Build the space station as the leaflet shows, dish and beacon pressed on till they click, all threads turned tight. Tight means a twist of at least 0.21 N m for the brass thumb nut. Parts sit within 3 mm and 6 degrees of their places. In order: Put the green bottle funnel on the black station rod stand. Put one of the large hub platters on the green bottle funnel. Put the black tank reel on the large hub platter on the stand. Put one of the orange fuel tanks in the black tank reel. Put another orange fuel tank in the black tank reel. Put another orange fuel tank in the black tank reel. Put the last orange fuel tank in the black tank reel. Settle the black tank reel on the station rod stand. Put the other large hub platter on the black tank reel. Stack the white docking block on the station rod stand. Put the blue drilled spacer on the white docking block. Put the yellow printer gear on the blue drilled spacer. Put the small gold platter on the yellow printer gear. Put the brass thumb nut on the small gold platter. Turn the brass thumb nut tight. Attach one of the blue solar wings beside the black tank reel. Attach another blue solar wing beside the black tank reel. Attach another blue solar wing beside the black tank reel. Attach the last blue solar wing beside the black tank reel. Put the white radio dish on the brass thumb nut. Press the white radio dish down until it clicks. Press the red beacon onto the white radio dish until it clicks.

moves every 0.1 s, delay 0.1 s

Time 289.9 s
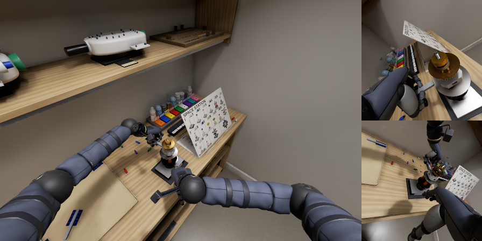C541 R494654319500600500471500596096t515488623i521606624m504606625r487607622l472604602e583610289 L465657382507600498441503420002t518466606i518443608m506455563r490457556l478458551e412600293 E498541

hold
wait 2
L500499500501499500500
L501498500502499500500
L502499498
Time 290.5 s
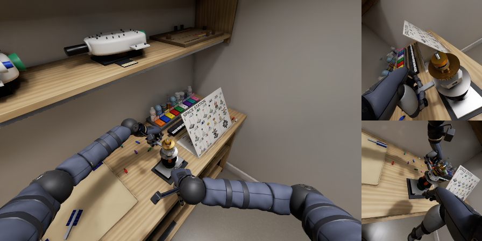C541 R494654319500600500471500596096t515488623i521606624m504606625r487607622l472604602e583611289 L465657382508600499441503419002t518466606i518443608m506455563r490457556l478458551e412600293 E498541

L505499496
L506500495
L506500495
L506500496
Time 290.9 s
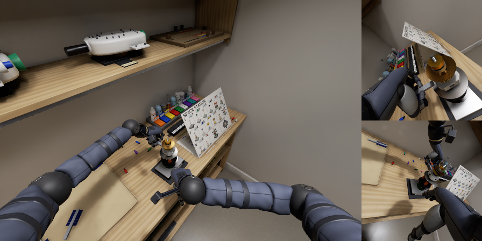C541 R494654319500600500471500596096t515488623i521606624m504606625r487607622l472604602e583610289 L467657380508600500441504419002t518466606i518443608m506455563r490457556l478458551e411601292 E498541

L505500496
hold
hold
hold
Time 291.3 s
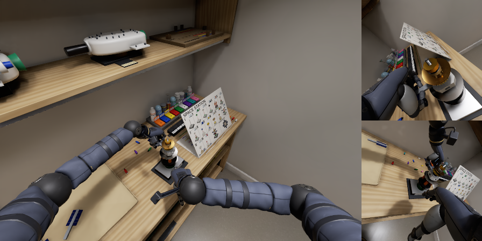C541 R494654319500600500471500596096t515488623i521606624m504606625r487607622l472604602e583610289 L469657379507600500441504419002t518466606i518443608m506455563r490457556l478458551e411601292 E498541

L496500503
L493500505
L492499506
L492499506
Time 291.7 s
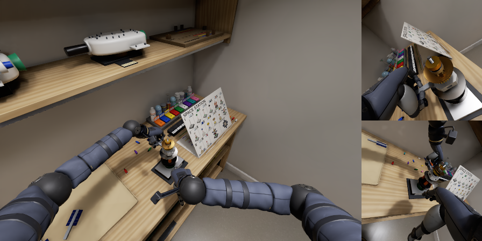C541 R494654319500600500471500596096t515488623i521606624m504606625r487607622l472604602e583610289 L468657380507600500441504419002t518466606i518443608m506455563r490457556l478458551e411601292 E498541

L495499504
hold
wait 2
L500500500
hold
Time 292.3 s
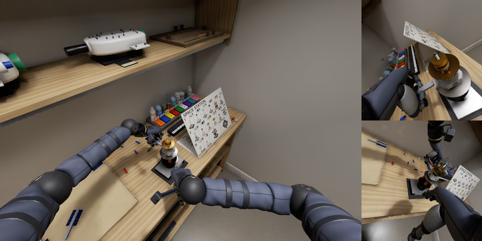C541 R494654319500600500471500596096t515488623i521606624m504606625r487607622l472604602e583610289 L465657382507600500441504419002t518466606i518443608m506455563r490457556l478458551e412600293 E498541

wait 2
L502500498
L505500497
L506500496
L506500495
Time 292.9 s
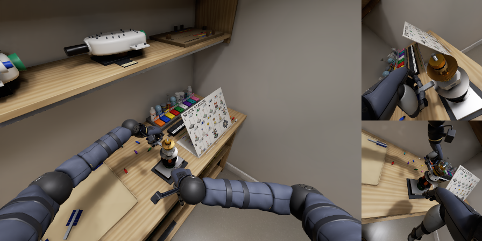C541 R494654319500600500471500596096t515488623i521606624m504606625r487607622l472604602e583610289 L467657381508600500441504419002t518466606i518443608m506455563r490457556l478458551e412601292 E498541

L506500495e497499499
L505500496
hold
L501499499
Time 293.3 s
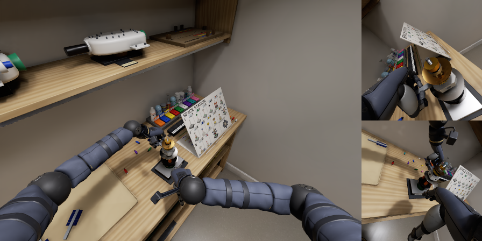C541 R494654319500600500471500596096t515488623i521606624m504606625r487607622l472604602e583610289 L469657379507600500441504419002t518466606i518443608m506455563r490457556l478458551e411601292 E498541

hold
hold
L503500497
L506500495
L507500494500499500500
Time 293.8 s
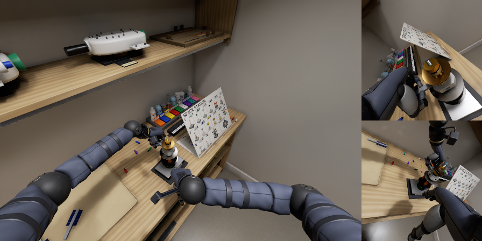C541 R494654319500600500471500596096t515488623i521606624m504606625r487607622l472604602e583610289 L470656379508600500441504419002t518466606i518443608m506455563r490457556l478458551e411601292 E498541

L507500494t500497499i501504497
Lt500499500i500502499
Lt500501500i500499500
Lt500502500i500498500
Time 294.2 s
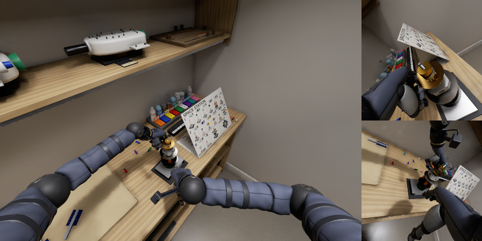C541 R494654319500600500471500596096t515488623i521606624m504606625r487607622l472604602e583610289 L472657377507600500442504419002t518466607i518443608m506455563r490457556l478458551e410602291 E498541

Lt500504500i500496500
Lt500505502i499496500
Lt500503500i499494500m500501505r500502504l501502502
Lm500500506r500501504l501503503
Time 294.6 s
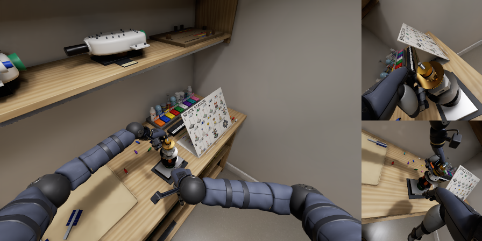C541 R494654319500600500471500596096t515488623i521606624m504606625r487607622l472604602e583610289 L472657377508600500442504419008t518470607i518439608m506455563r490457556l478458551e411602291 E498541

Lm500500506r500502507l501502506
Lm500500506
L500499500m500501505r500500503
L500492500m500500502r500500502l500500502
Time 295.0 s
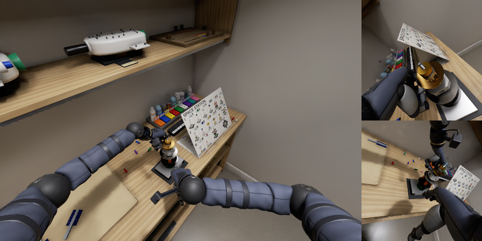C541 R494654319500600500471500596096t515488623i521606624m504606625r487607622l472604602e583610289 L472657377508600500442504419011t518471607i517435608m506455570r490459563l479461557e411602291 E498541

L500484500m500500502r500500502l500500502
L500482500m500500501
L500485499r500500502
L500491500
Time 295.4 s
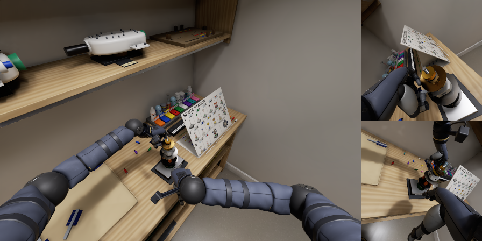C541 R494654319500600500471500596096t515488623i521606624m504606625r487607622l472604602e583610289 L472651377508600500442504419011t518472607i517435608m506456574r490459565l479461559e409600292 E498541

Lt500499500
L500499500
hold
hold
Lt500503504i499496506
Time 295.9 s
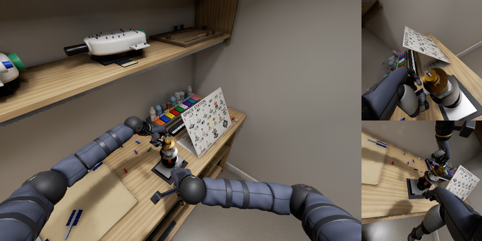C541 R494654319500600500471500596096t515488623i521606624m504606625r487607622l472604602e583610289 L472649377508600500442504419010t518471607i517435608m506456574r490459566l479461559e409599292 E498541

Lt500514514i497484515
Lt500527518i497469516
Lt499533512i499466508
Lt499528503
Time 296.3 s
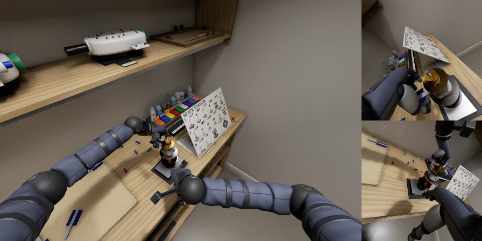C541 R494654319500600500471500596096t515488623i521606624m504606625r487607622l472604602e583610289 L472649377508600500442504419032t518484620i514417623m506456574r490459566l479461559e409599292 E498541

Lt497516498i501491498
Lt498507498
hold
hold
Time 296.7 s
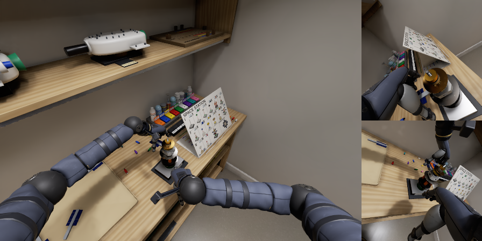C541 R494654319500600500471500596096t515488623i521606624m504606625r487607622l472604602e583610289 L472649377508600500442504419070t515511623i515397624m506456574r490459566l479461559e409599292 E498541

hold
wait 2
L499489499500499501500
L496479496500496501500t500490502i500504501
L485485488500488500500t500482502i500512501
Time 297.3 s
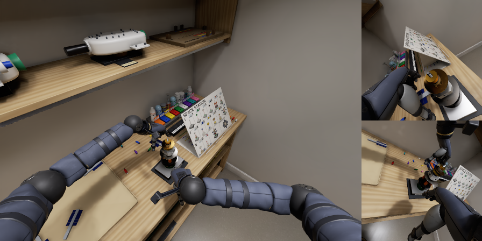C541 R494654319500600500471500596096t515488623i521606624m504606625r487607622l472604602e583610289 L472646376507600500443504418070t515512623i515398625m506456574r490459566l479461559e408599292 E498541

L474498478500480500500
L467507473500475501500t500488500
L465510471500474501500t500489500i500506499
L466512471499473500500t500487500i500509500
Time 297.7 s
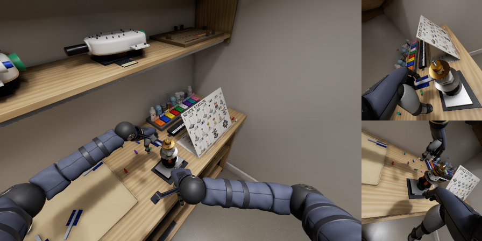C541 R494654319500600500471500596096t515488623i521606624m504606625r487607622l472604602e583610289 L461645367506600502470504405045t515493625i515410626m506456574r490459566l479461559e398601284 E498541

L467512472499472500500t500488500i500510500
L467511472499472501500t500490500i500510500e484507475
L466512472499473501500t500492500i500511500
R500500500 L465512472499473501500t500491500i500513500
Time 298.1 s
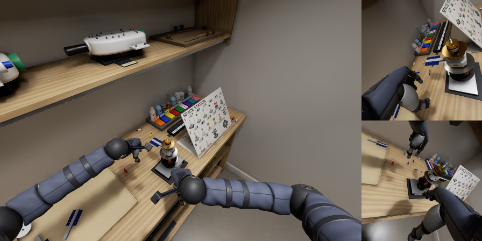C541 R494654319499600500471500596096t515488623i521606624m504606625r487607622l472604602e583610289 L446650355504600504511504401025t515479625i515423626m506456574r490459566l479461559e390605272 E498541

L465512472499473500500t500499499i500504499
L466512472499473500500t501493498i501509498m500500498r500500498l500500499
L466513471499473501500t500500499i500503500m500500501r500501500l500500501
L466512471498472501500t500496499i500506499m500501500r500500499l501500500
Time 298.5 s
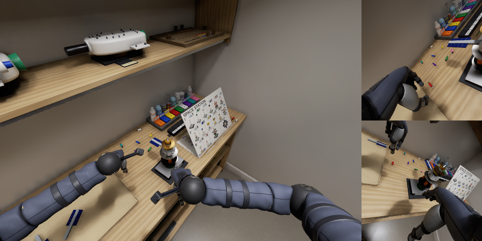C541 R494654319500600500471500596096t515488623i521606624m504606625r487607622l472604602e583610289 L431655343502600505549503413013t515473624i516433625m506456573r490459565l478461559e385608261 E498541

L466512472498472500500t500494499i500507498m500500497r500500497l501500497e494502483
L466512473499473500500t500501501i500501500m500500501r500500501l501500500e494500484
L466512472499473501500t500502501i500499501m500500501r500500501l500500501
L466512472499473500500t500499500i500503500m499500500r500499500l500499500
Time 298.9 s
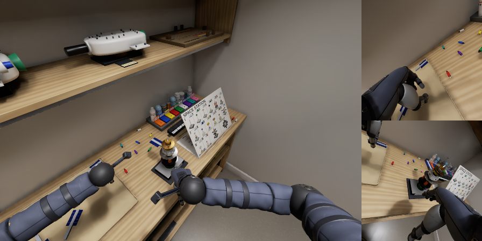C541 R494654319500600500471500596096t515488623i521606624m504606625r487607622l472604602e583610289 L417660332501600504577502436006t515469623i516439624m507456572r490460564l479461558e382609253 E498541

L466512472499473500500t500499500i500499500m500500501r500500501l500500501
L466512472498473500500t500500501m500500501
L466512472498473500500
L465511472499473500500i499498501e495498485
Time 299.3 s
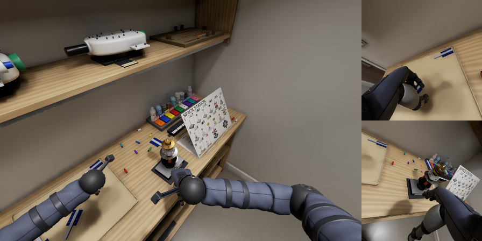C541 R494654319500600500471500596096t515488623i521606624m504606625r487607622l472604602e583611289 L401665318499600503597501477009t515471624i516436625m506457574r490460566l479461560e381610245 E498541

L465511472499473500500e494497486
L465511472499473500500e496498486
L466512472499473500500e497499485
L466511472499473500500
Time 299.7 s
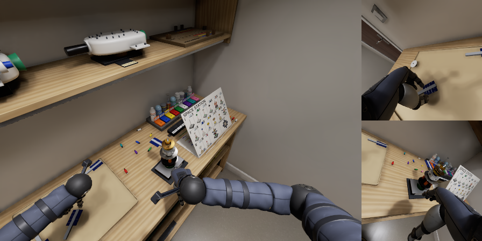C541 R494654319500600500471500596096t515488623i521606624m504606625r487607622l472604602e583611289 L386670306499600502599501517011t515471625i515435626m506457574r490460566l479461560e379609238 E498541

L466511472499473500500
L466511472500473500500
L465511472500473500500
L465511472499473499500
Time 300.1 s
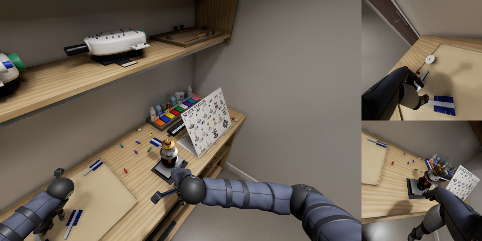C541 R494654319500600500471500596096t515488623i521606624m504606625r487607622l472604602e583610289 L371675293499600501584500555011t515471625i515435626m506457574r490460566l479461560e378608232 E498541

L467511473499474499500
L473509477500479500500e499498494
L481506484500484500500e498497497
L490503491500491500500
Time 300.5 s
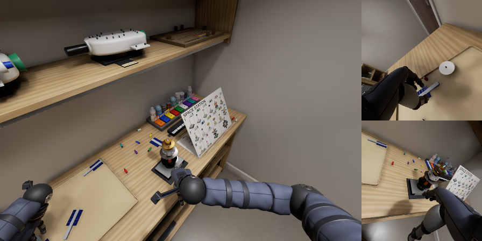C541 R494654319500600500471500596096t515488623i521606624m504606625r487607622l472604602e583611289 L358680283500600500560500580011t515471625i515435626m506457574r490460566l479461560e378608227 E498541

L497501497
hold
hold
hold
L498508503
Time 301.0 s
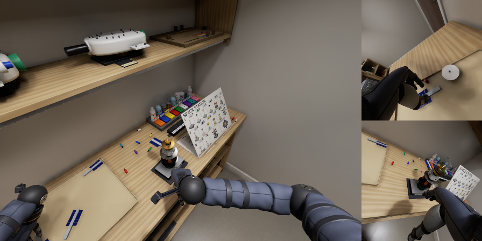C541 R494654319500600500471500596096t515488623i521606624m504606625r487607622l472604602e583611289 L356680281500600500555500583011t515471625i515435626m506457574r490460566l479461560e377608227 E498541

L495516505499501501500
L496519504
L497518503t500494500i501506500
L499516501t500493500
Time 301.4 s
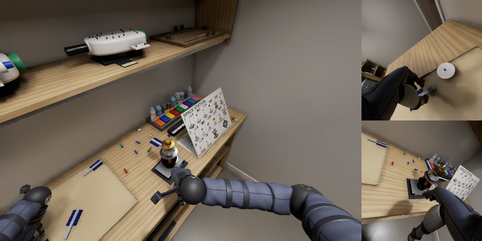C541 R494654319500600500471500596096t515488623i521606624m504606625r487607622l472604602e583610289 L355687283500600499556501583010t515471625i515435626m506457574r490460566l479461560e379610230 E498541

L500513500i501507500
L500508500t500494500i501507500
Lt500494500i500507500
Lt501496498i501505498r500500499
